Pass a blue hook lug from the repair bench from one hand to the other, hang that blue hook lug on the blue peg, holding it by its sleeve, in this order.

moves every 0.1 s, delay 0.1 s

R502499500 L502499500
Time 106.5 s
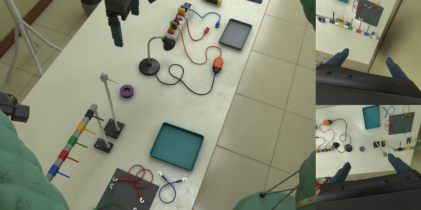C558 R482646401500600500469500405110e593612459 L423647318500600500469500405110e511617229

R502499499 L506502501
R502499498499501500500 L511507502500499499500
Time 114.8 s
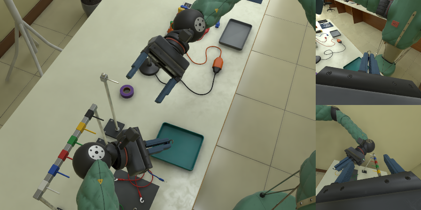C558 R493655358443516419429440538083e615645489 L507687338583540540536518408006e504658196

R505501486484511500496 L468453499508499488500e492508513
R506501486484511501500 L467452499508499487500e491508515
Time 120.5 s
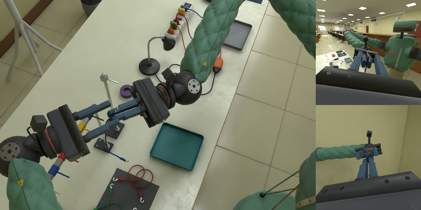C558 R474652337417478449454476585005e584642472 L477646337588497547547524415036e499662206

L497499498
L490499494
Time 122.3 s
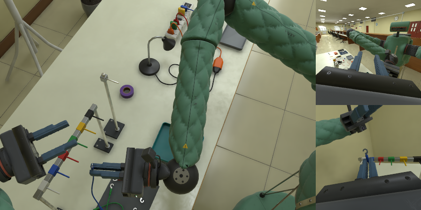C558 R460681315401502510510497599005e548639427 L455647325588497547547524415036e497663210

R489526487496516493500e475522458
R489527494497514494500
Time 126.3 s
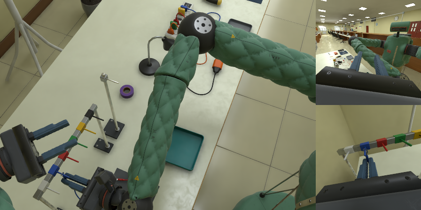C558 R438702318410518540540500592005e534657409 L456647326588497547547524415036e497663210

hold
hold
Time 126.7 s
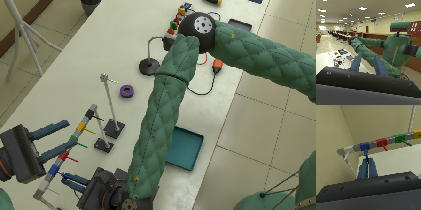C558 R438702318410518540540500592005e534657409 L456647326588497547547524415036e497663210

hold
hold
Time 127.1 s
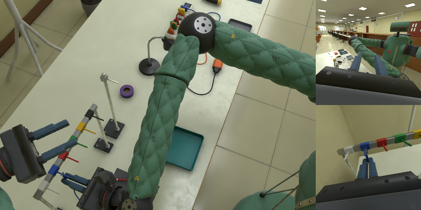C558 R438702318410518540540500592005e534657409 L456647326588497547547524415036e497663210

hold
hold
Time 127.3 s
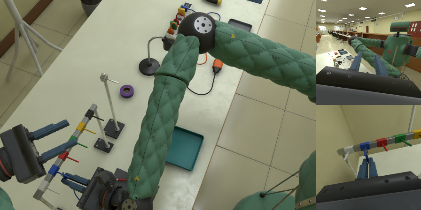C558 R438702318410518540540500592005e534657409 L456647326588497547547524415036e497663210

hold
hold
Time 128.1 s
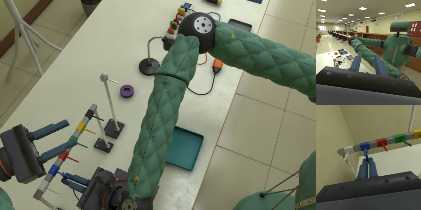C558 R438702318410518540540500592005e534657409 L456647326588497547547524415036e497663210

hold
hold
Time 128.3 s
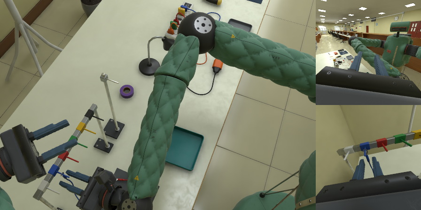C558 R438702318410518540540500592030e534657409 L456647326588497547547524415036e497663210

hold
R504499499
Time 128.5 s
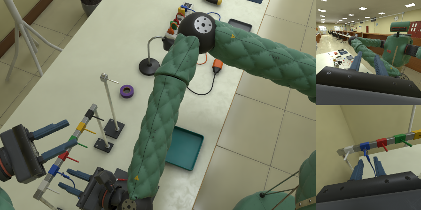C558 R438702318410518540540500592030e534657409 L456647326588497547547524415036e497663210

R508499498
R515498495e498501495
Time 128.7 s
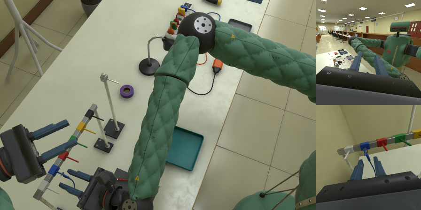C558 R439702318410518540540500592030e534657409 L456647326588497547547524415036e497663210

R522497492500500501530
R529495488
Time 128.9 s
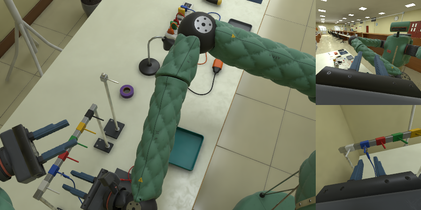C558 R442702316410518539540500592030e534656408 L455647326588497547547524415036e497663210

R533493487500500500500
R536491486
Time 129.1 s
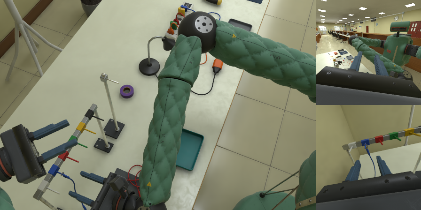C558 R448701314410518539540500592058e534655408 L456647326588497547547524415036e497663210

R537492486
R530493488
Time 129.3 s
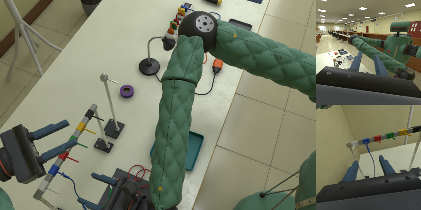C558 R456700310410518539540500592060e534654407 L456647326588497547547524415036e497663210

R521494492
R511497496
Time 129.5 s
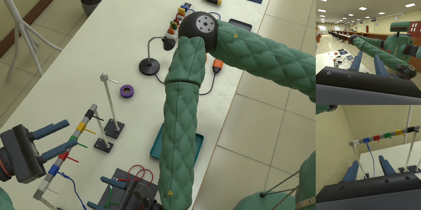C558 R461698308410518539540500592060e534653405 L456647326588497547547524415036e497663210

R505499499
hold
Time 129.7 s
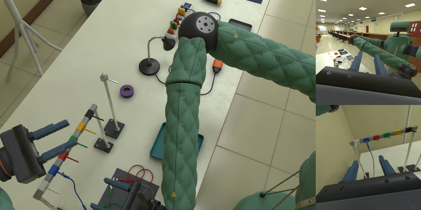C558 R463698307410518539540500592060e534653404 L456647326588497547547524415036e497663211

hold
hold
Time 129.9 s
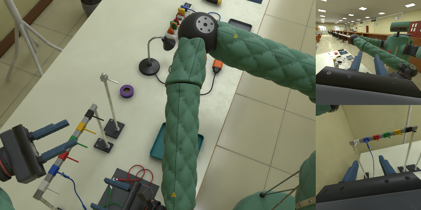C558 R463698307410518539540500592060e534653404 L455647326588497547547524415036e497663211

hold
hold
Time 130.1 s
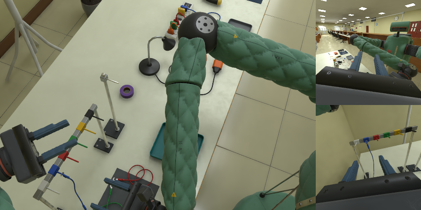C558 R463698307410518539540500592060e534653404 L456647326588497547547524415036e497663211

hold
hold
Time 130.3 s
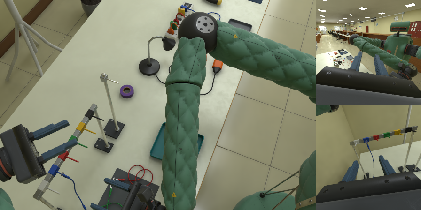C558 R463698307410518539540500592060e534653404 L456647326588497547547524415036e497663210

hold
hold
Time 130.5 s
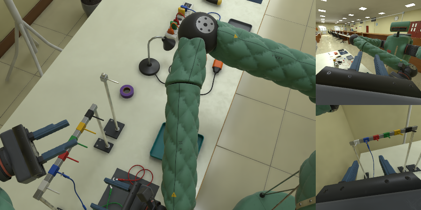C558 R463698307410518539540500592060e534653404 L456647326588497547547524415036e497663210

done
